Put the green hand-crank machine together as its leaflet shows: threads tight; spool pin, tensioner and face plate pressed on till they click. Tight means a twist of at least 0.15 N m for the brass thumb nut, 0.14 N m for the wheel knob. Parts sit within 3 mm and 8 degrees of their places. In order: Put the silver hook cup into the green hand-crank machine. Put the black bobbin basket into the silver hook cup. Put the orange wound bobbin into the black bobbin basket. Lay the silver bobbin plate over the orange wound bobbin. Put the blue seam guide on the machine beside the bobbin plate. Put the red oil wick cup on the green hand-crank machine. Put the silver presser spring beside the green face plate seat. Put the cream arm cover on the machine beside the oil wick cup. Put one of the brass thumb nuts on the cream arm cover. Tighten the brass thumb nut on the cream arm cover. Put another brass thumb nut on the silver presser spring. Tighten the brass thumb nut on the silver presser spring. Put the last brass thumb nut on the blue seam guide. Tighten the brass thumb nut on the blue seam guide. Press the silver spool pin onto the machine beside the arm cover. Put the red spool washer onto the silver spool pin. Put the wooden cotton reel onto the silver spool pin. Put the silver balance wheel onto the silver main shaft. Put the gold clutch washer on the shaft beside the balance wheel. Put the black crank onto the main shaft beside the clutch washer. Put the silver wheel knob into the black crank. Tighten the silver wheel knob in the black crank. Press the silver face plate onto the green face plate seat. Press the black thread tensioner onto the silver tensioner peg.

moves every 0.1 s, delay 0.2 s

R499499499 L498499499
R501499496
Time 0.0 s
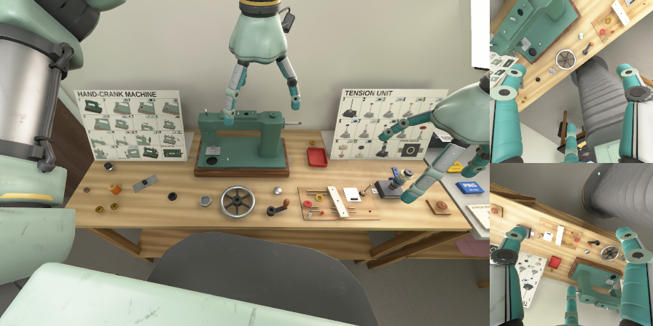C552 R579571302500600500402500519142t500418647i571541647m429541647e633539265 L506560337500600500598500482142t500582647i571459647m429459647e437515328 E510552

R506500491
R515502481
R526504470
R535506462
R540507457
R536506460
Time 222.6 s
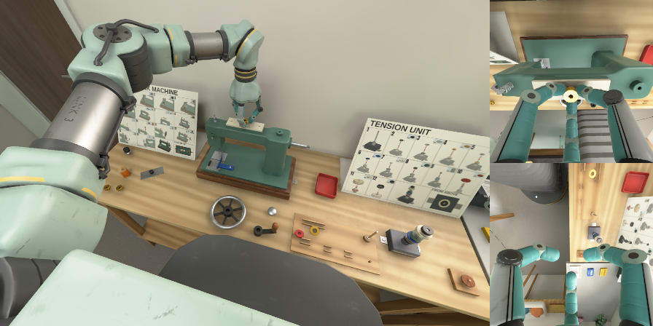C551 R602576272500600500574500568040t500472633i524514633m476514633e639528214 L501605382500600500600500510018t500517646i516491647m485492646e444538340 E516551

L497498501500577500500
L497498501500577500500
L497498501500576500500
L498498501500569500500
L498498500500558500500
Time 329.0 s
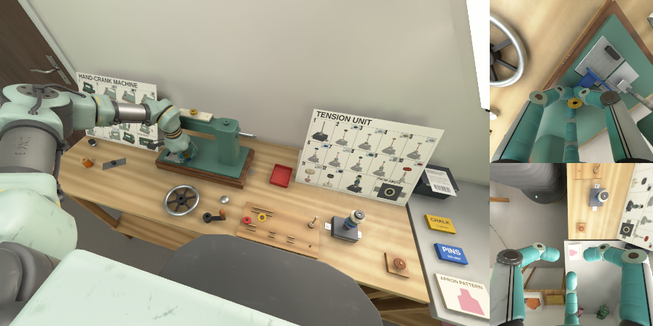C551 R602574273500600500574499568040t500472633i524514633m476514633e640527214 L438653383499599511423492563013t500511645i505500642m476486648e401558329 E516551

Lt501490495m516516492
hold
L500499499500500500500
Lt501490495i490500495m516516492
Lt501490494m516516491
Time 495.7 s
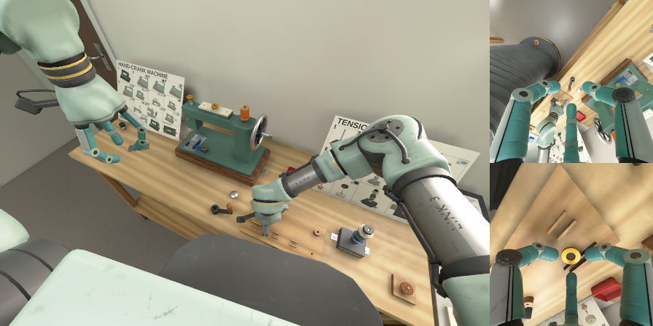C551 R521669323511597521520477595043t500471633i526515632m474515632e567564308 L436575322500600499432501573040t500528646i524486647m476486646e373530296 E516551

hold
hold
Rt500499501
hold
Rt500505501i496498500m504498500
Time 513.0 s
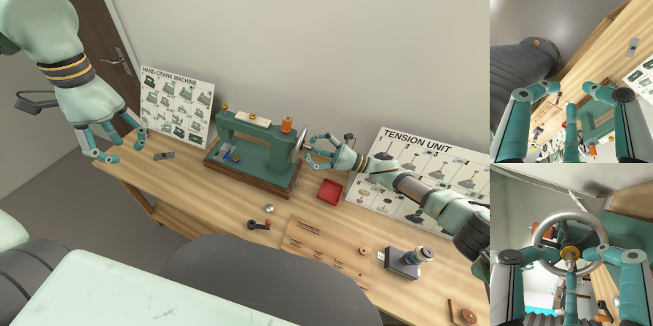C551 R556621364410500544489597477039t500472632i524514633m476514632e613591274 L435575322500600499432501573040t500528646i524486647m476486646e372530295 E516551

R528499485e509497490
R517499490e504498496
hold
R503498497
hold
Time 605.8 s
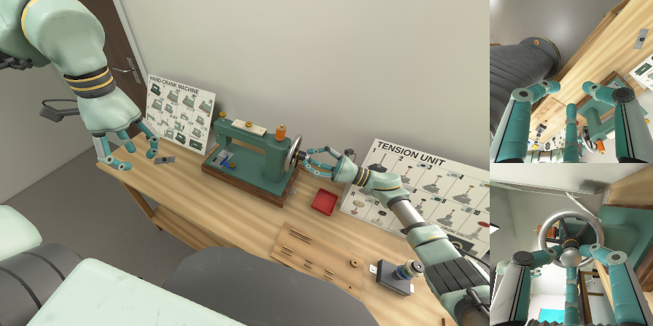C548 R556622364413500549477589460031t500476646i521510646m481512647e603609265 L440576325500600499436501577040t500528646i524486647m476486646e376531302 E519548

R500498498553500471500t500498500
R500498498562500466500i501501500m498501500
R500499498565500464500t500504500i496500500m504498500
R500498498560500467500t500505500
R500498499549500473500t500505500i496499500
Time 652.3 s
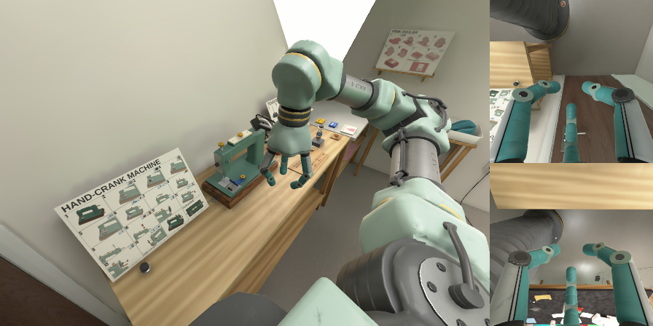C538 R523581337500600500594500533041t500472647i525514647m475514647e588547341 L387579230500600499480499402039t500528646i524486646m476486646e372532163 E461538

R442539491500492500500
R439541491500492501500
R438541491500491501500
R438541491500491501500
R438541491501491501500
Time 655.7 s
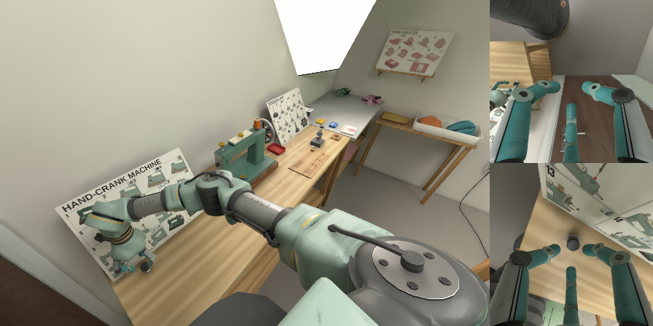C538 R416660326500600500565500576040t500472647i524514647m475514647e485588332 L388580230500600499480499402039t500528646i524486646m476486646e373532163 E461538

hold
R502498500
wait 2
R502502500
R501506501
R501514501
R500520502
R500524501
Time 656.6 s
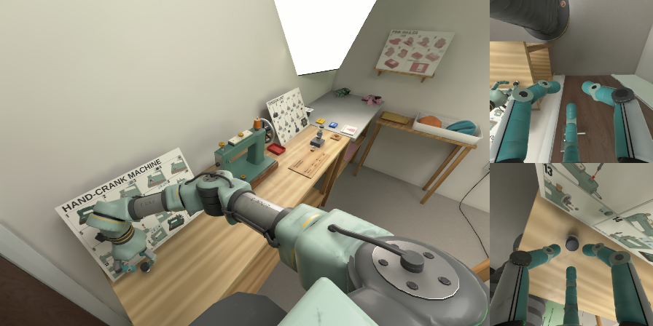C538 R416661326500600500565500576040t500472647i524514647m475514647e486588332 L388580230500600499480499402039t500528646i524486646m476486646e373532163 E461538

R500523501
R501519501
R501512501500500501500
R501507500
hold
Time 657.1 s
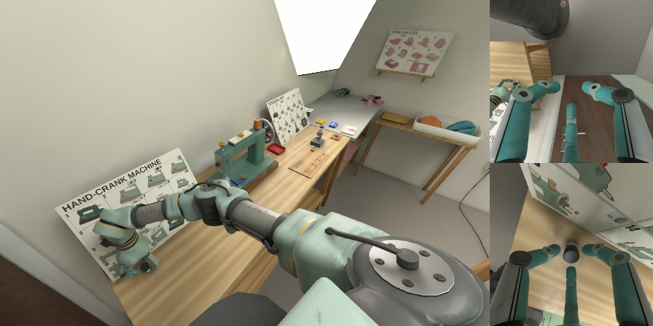C538 R416670327500600500565500576040t500472647i524514647m475514647e484592328 L388580230500600499480499402039t500528646i524486646m476486646e373532163 E461538

hold
hold
Rt500505500i496497500m505498500
Rt500506500i495497500m505497500
Rt500506500i495497500m506497500
Rt500506500i495497500m506497500
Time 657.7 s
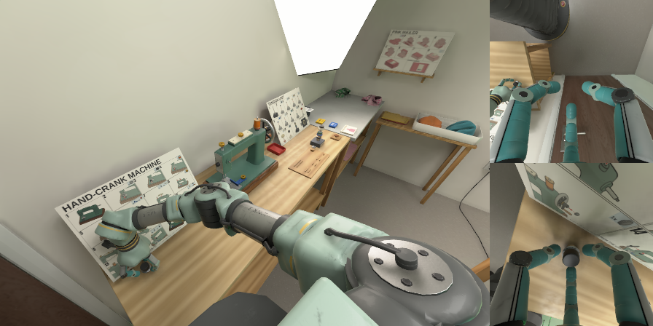C538 R416672327500600500565500576038t500473647i523514647m476513647e484594328 L388580230500600499480499402039t500528646i524486646m476486646e373532163 E461538

Rt500506500i495497500m506497500
Rt500506500i495497500m506497500
Rt500505498i494497497m506496497
Rt500512494i485491492m515491491
Rt500518489i477487485m523486484
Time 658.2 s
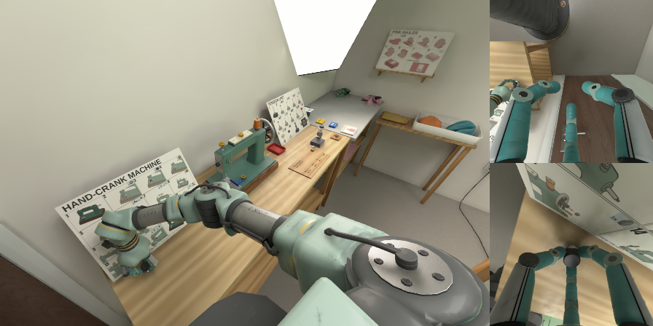C538 R416672327500600500565500576024t500481648i518510648m483510648e484594328 L388580230500600499480499402039t500528646i524486646m476486646e373532163 E461538

Rt500520489i476486484m525486483
Rm524486484
Rt500518490
hold
hold
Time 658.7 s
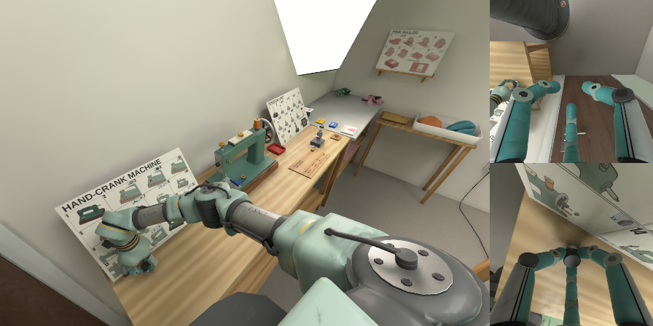C538 R416672327500600500565500576020t500483646i516510646m485510647e484594328 L388580230500600499480499402039t500528646i524486646m476486646e373532163 E461538

R502497500
R502494500
R502488500e499498501
R502480499
R502466499
R501453499
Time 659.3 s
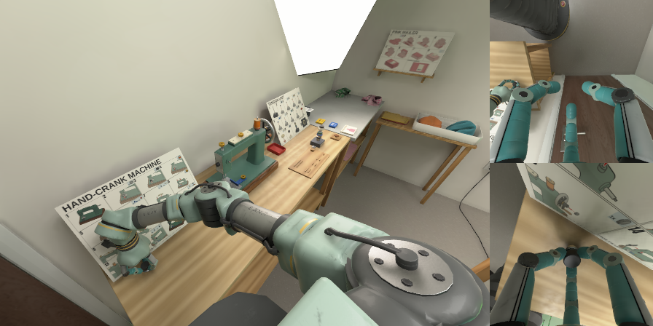C538 R416671327500600500565500576020t500483646i516510646m484509647e485593328 L388580230500600499480499402039t500528646i524486646m476486646e373532163 E461538

R501443500
R501440500
R502449500
R502461500
R502477499
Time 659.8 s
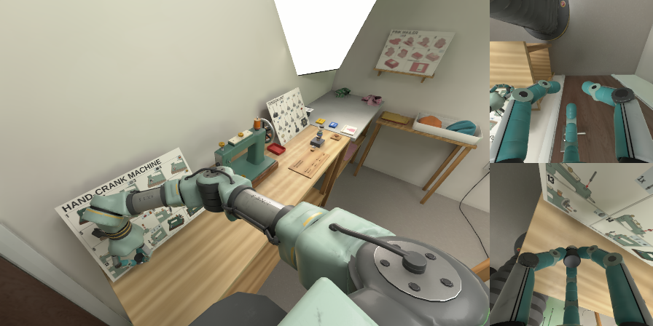C538 R416654327499600500565500576020t500483646i516510646m484509647e486584334 L388580230500600499480499402039t500528646i524486646m476486646e373532163 E461538

hold
R502495499
R502497500
hold
hold
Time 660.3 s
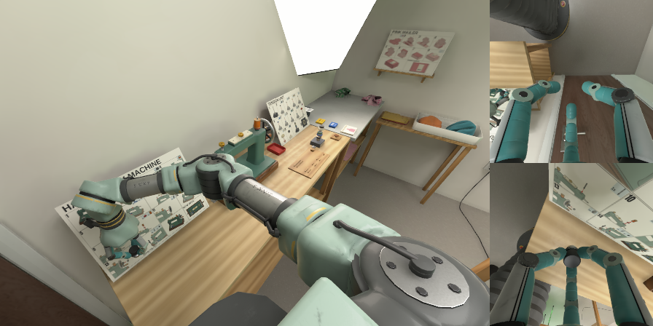C538 R416645327500600500565500576020t500483646i516510646m484509647e486578336 L388580230500600499480499402039t500528646i524486646m476486646e373532163 E461538

hold
R501499498
R500502494499501499500
R499505488497504498500
R497508482495506497500
R496509477493510496500
R495509474491513495500
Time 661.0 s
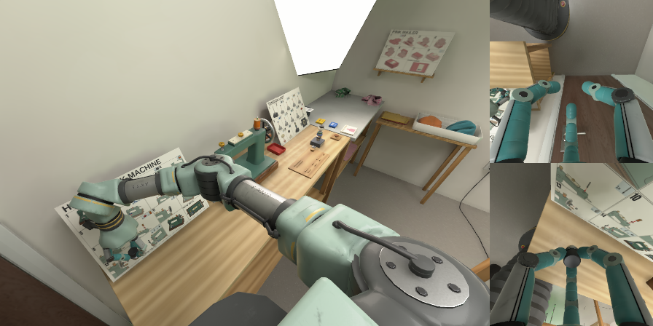C538 R415646325501600498567501574020t500483646i516510646m484509647e485578335 L388580230500600499480499402039t500528646i524486646m476486646e373532163 E461538

R494507473489517494500
R493504476486523494500e484506483
R492499481482532494500e489506487
R493494490477541495500e499507496
R496489501474546497500e513512507
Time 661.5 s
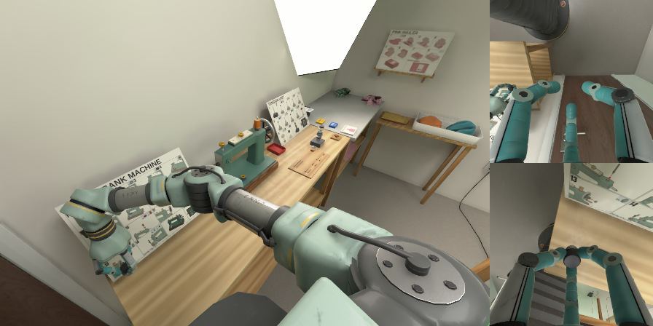C538 R413649315506598484581505558020t500483646i516510646m484509647e480582329 L388580230500600499480499402039t500528646i524486646m476486646e373532163 E461538

R501487513474547500500e527516518
R505486523475547503500e541521525
R510487531476546506500e553526528
R514487537477546509500e564531528
R519488544478547512500e574535525
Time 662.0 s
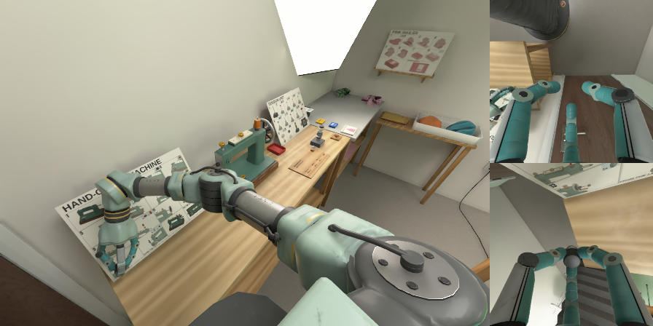C538 R411645317488587453599513498020t500483646i516510646m484509647e486586333 L388580230500600499480499402039t500528646i524486646m476486646e373532163 E461538

R525489550479547514500e583537519
R531489555481547517500e588538512
R536490558484545518500e589534505
R541492560487543520500t500518491m524485483e588532497
R547493562489542521500e585529490
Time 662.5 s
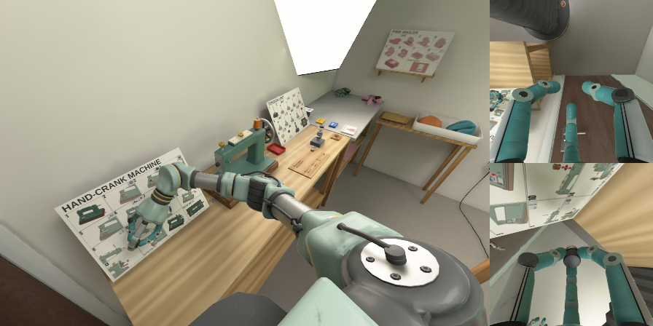C538 R417641334443567453575520437020t500483646i516510646m484509647e515600342 L388580230500600499480499402039t500528646i524486646m476486646e373532163 E461538

R553494564492541521500
R558494564494539521500
R563495563497537521500
R567495561499535520500e565517471
R570495559501533519500e559513470
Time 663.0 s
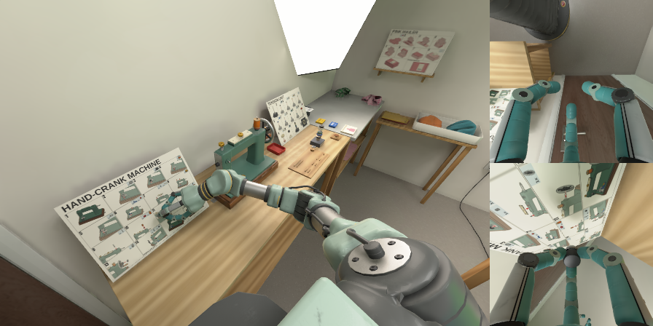C538 R435638360410542488524523406020t500482646i516510646m484509647e549611338 L388580230500600499480499402039t500528646i524486646m476486646e373532162 E461538

R573493556502532517500e553509470
R573493552503530515500e544510469
R570492546504527513500e536512468
R565493540504523511500e527514469
R559493534504520509500
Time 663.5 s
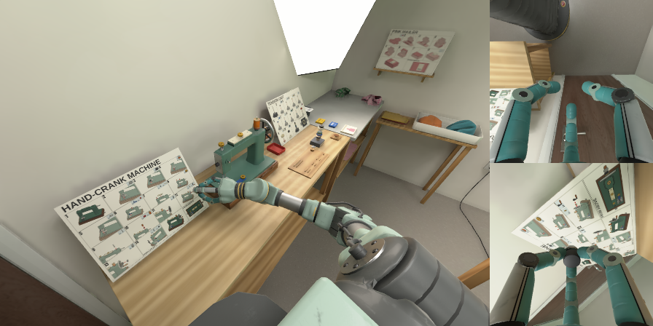C538 R462635383406520529476525406020t500482646i516510646m484509647e572616326 L387580230500600499480499402039t500528646i524486646m476486646e372532163 E461538

R554492529504518508500
R549492525504516507500
R545492522504514506500
R541492518503512505500e506509482
R536492516503511504500e506506486
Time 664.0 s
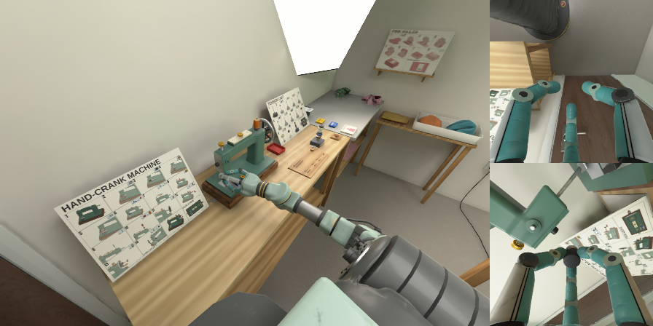C538 R484632396415507553451526417020t500482646i516510646m484509647e581621314 L387579230500600499480499402039t500528646i524486646m476486646e372532163 E461538

R531492513503509503500e505504489
R526493510502508503500e502505490
R520495507502506502500e501505492
R514496504e499504494
R508497502
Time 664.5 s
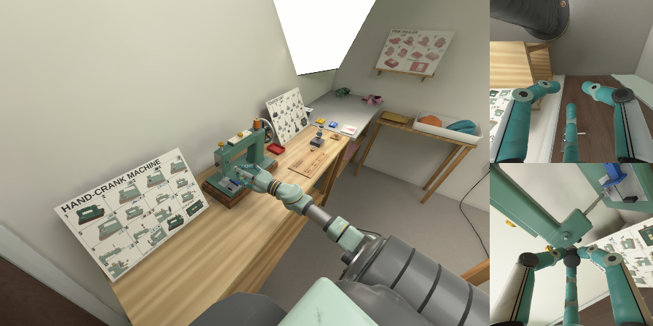C538 R497630402423501563439526425020t500482646i516510646m484509647e583624308 L387579230500600499480499402039t500528646i524486646m476486646e372532163 E461538

hold
R502498500500501500500
hold
hold
hold
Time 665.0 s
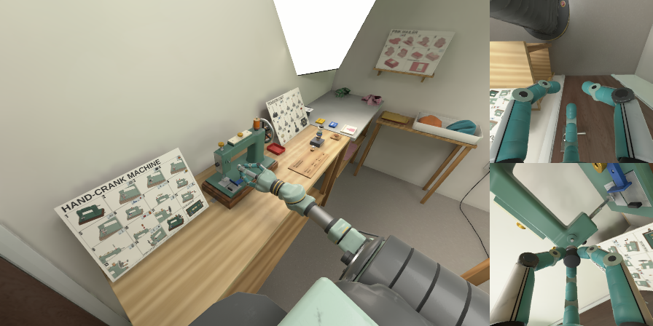C538 R500629404424500565437526427020t500482646i516510646m484509647e583625306 L387580230500600499480499402039t500528646i524486646m476486646e372532163 E461538

R498499500
R496499502
R493498504
R492498505
R493498505
R495499503
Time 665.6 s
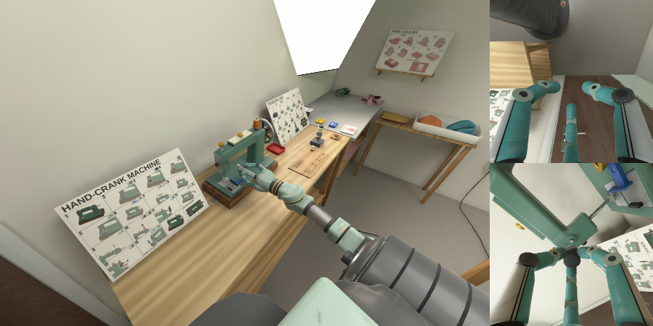C538 R499629404425500566437526427020t500482646i516510646m484509647e583625307 L387580230500600499480499402039t500528646i524486646m476486646e372532163 E461538

hold
hold
hold
hold
hold
hold
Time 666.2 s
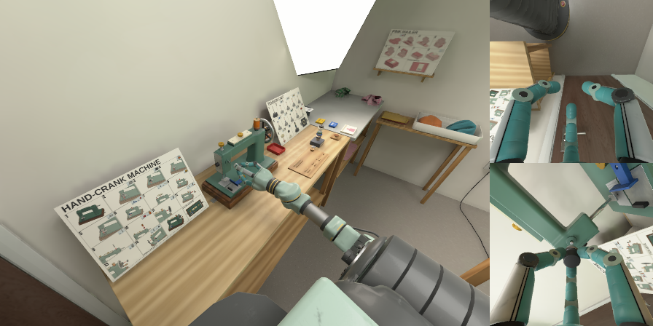C538 R497629406425500566437526427020t500482646i516510646m484509647e581625309 L387580230500600499480499402039t500528646i524486646m476486646e372532163 E461538

hold
hold
hold
R500498499
hold
hold
R500498499i475487484
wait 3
R499499500
R497499502
R495499503500499500500
R494498504
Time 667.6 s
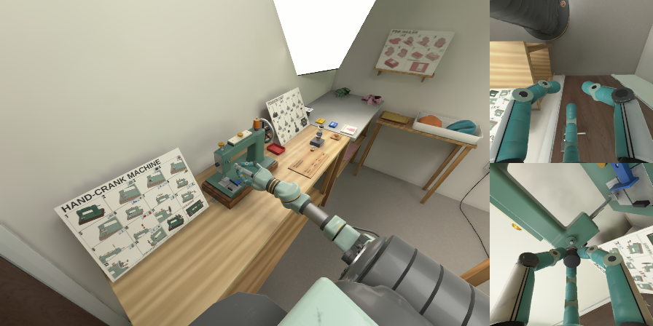C538 R497629406425500566437526427020t500482646i516510646m484509647e581625309 L387580230500600499480499402039t500528646i524486646m476486646e372532163 E461538

R494498504
R495498505
R495498505
R495498504
R494498504500499500500
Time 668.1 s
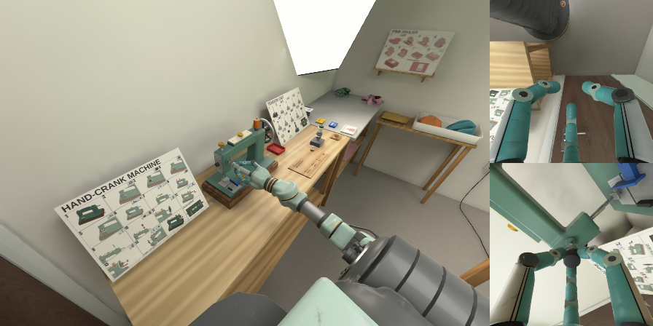C538 R494629407424500565437526427020t500482646i516510646m484509647e579625311 L387580230500600499480499402039t500528646i524486646m476486646e372532163 E461538

R494498504
R495498504
R495499504
R495498504
R494498504
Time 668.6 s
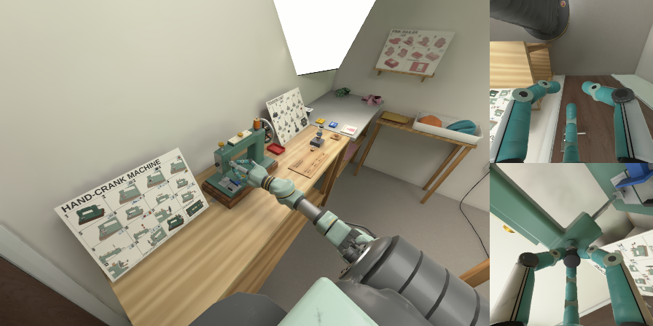C538 R492629409424500564438526426020t500482646i516510646m484509647e576625313 L387580230500600499480499402039t500528646i524486646m476486646e372532163 E461538

R494499504
R494499504
R494498505
R494498504
R496498503
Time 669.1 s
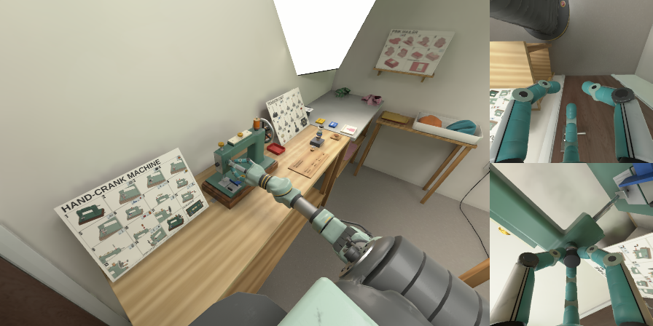C538 R489629411424500564438526426020t500482646i516510646m484509647e574625315 L387580230500600499480499402039t500528646i524486646m476486646e372532163 E461538

R501498499
hold
hold
hold
hold
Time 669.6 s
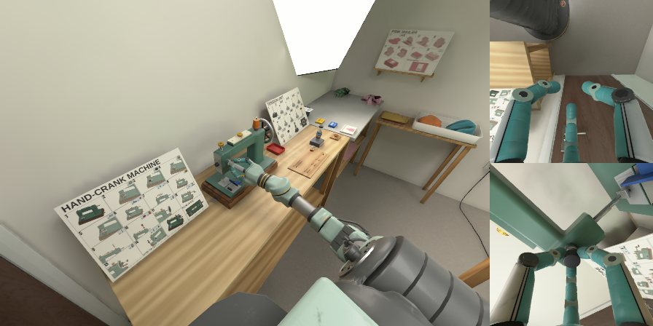C538 R489629412423501564438526426020t500482646i516510646m484509646e573625316 L387579230500600499480499402039t500528646i524486646m476486646e372532163 E461538

hold
hold
R498498500
R497498502
R496498503
R494498504
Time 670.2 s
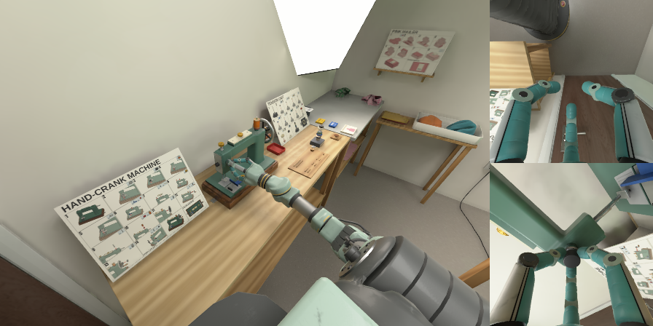C538 R489629412423501564438526426020t500482646i516510646m484509646e573625315 L387580230500600499480499402039t500528646i524486646m476486646e372532163 E461538

R493498505
R492498506t500517492i477486485m525486484
R491498507
R490498508t500519490m524486485
R499499500500500500500
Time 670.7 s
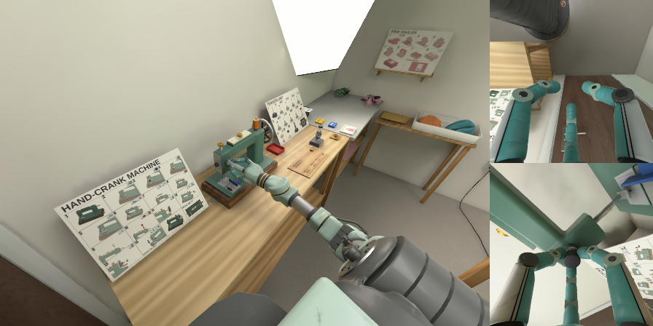C538 R488629413423501564438526426020t500483646i516510646m484509646e571625317 L387579231500600499480499402039t500528646i524486646m476486646e371532164 E461538

hold
hold
hold
hold
hold
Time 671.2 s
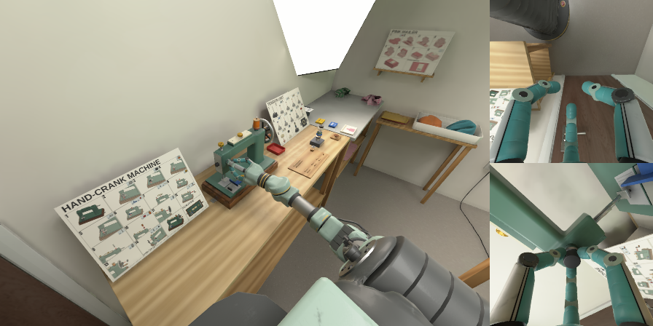C538 R488629413423501564438526426020t500483646i516510646m484509646e572625316 L387580231500600499480499402039t500528646i524486646m476486646e372532164 E461538

R500498499
hold
hold
hold
R501498499
